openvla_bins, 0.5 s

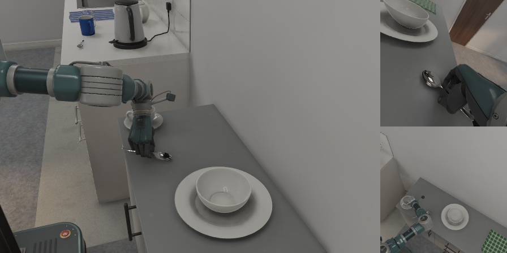R -130 98 1083, 16 84 51, -12 53 -84, 0, tips 17 35 106, 19 53 107, 6 43 74, -10 40 65, -22 39 59. Camera 680, 1 -84 -54

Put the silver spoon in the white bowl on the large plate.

129 99 108 128 128 128 1 128 129 128 128 127 128 128 128 124 128 128 125 128 128 126
